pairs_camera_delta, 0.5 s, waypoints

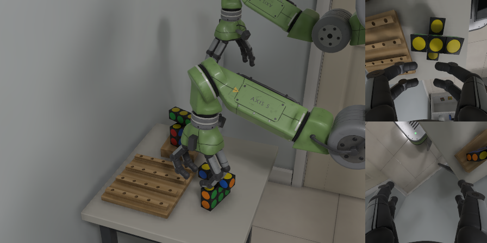R 144 -173 1344, 2 85 52, -87 27 -40, 126, tips 18 -74 147, 18 74 147, -18 74 147, -18 -74 147. L 37 135 1018, -7 88 48, 82 32 -48, 31, tips 19 23 131, 18 -24 131, -18 -23 130, -18 23 131. Base. Camera 1518, -2 -85 -52

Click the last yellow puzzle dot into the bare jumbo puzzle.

R: position x=+0 y=+0 z=+0 middle middle_x=+0 middle_y=+0 middle_z=+0 | L: position x=-7 y=-40 z=-60 rotation rx=-2.7 ry=-0.1 rz=-0.3 grip=+30 thumb thumb_x=+0 thumb_y=+15 thumb_z=+7 index index_x=+0 index_y=-15 index_z=+8 middle middle_x=+0 middle_y=-16 middle_z=+8 ring ring_x=+0 ring_y=+15 ring_z=+8 | base forward=+0 left=+0 turn_left=+0.0
